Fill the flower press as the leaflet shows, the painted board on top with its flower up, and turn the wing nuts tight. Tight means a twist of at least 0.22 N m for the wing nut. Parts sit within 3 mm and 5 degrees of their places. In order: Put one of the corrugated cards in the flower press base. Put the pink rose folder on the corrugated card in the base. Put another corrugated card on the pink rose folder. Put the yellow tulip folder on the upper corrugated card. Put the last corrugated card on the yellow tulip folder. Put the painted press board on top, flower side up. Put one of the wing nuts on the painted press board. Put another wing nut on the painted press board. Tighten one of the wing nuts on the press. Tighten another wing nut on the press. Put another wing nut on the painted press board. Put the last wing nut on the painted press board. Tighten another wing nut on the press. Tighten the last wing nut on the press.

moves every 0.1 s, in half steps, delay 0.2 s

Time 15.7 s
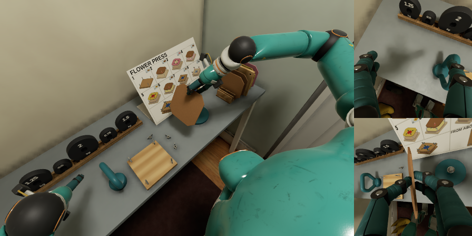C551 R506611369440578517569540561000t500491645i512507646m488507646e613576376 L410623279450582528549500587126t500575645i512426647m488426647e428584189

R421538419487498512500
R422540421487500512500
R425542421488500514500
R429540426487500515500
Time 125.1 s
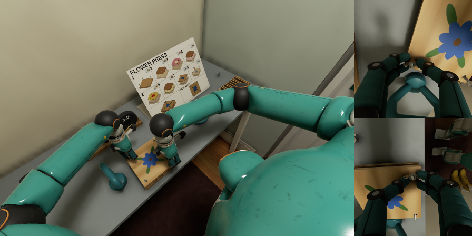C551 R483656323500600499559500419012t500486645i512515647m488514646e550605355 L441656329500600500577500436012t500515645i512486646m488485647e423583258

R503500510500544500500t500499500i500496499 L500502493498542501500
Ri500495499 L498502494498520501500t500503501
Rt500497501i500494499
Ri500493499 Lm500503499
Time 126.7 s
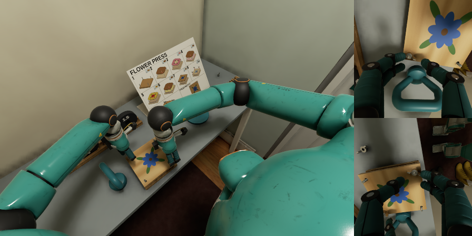C551 R483648324500600500552500414028t500476646i512522646m488521646e549601357 L442648326500600500572500431028t500524646i512479646m488478646e422580256

R500498500t500508498i500495499m500495499 L521498469t500494498i500504499m500504499
Rt500499501i500502501m500503501 L511500484t500502501i500497501m500500501
Rt500498501 Lt500503501
hold
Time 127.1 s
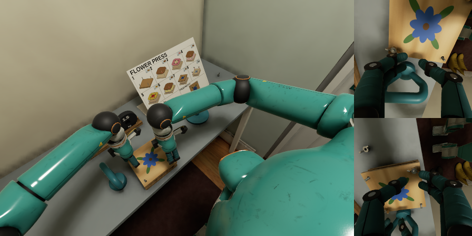C551 R483646324500600500552500414018t500482644i512518646m488517646e549598357 L447647319500600500572500431020t500518644i512482646m488481646e420578250

Lm500499500
hold
B506496504
B517489510
L501502504 B529481516
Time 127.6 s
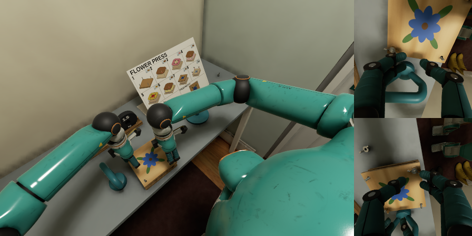C551 R483646324500600500552500414024t500479645i512520647m488520647e549598357 L448647318500600500572500431025t500522645i512480647m488480646e420577250

B538474521
B544471525
R500500503 B545470526
B543471524
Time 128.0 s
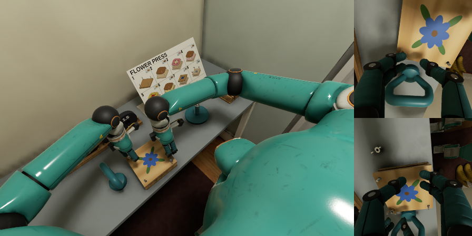C551 R480646334500600500555500417024t500479645i512520647m488520647e544598370 L445647327500600500575500434025t500522645i512480647m488479646e420578257

B538475521
B530481517
B519488511
hold
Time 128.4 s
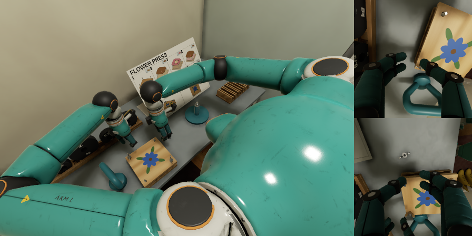C551 R474646351500600500561500421024t500479645i512520647m488520647e536598392 L440647342500600500580500440025t500522645i512480647m488479646e420578270

hold
hold
hold
hold
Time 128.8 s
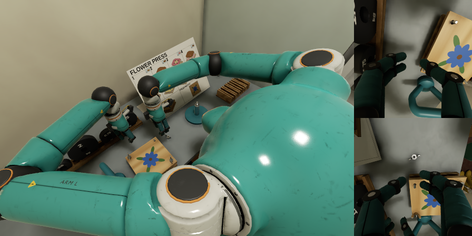C551 R472646355500600500563500422024t500479645i512520647m488520647e533598397 L438647345500600500581500441025t500522645i512480647m488479646e420578273

hold
hold
R503498500 L503498500500502500500
R512494506500498500500e508486514 L514496505500512500500
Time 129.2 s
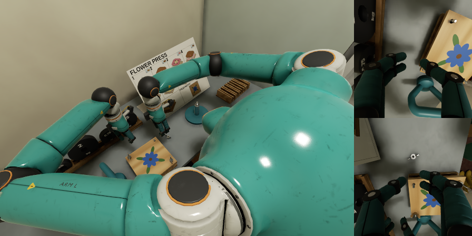C551 R472646355500600500563500422024t500479645i512520647m488520647e533598397 L438647345500600500581500441025t500522645i512480647m488479646e420578273

R529490515e520474530 L528492511500524500500
R553480530500496500500e541476547 L553486520500544500500
R574472544500494500500 L577482529500562500500
R585472559500492500500e578480563 L592488535500566500500
